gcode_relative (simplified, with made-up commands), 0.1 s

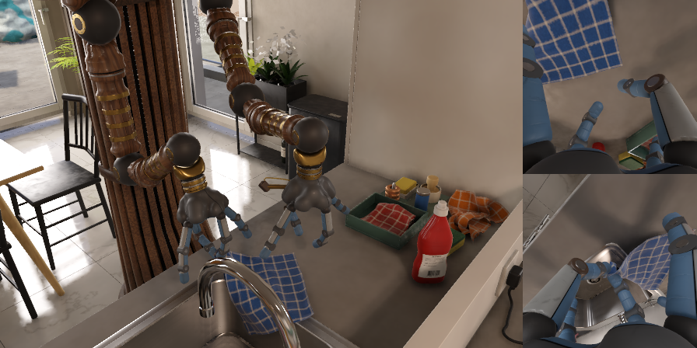R 578 -351 964, 34 -4 -94, 94 -1 34, 0, tips 0 -10 176, 116 0 177, -2 8 175, -115 0 177. L 743 -187 992, 0 0 -100, -97 24 0, 43, tips 0 31 179, 144 0 160, 0 -31 179, -144 0 160. Base. Camera 1223 -991 1686, -54 69 -48, 80 60 -3

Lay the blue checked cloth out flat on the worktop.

T2 G91 G1 X-3.7 Y-3.0 Z-4.5 A0.0 B0.0 C-1.0 S36.7
T2 M100 (thumb) 0.0 -4.0 0.0
T2 M100 (index) -0.8 0.0 0.9
T2 M100 (middle) 0.0 4.1 0.0
T2 M100 (ring) 1.5 0.0 1.5
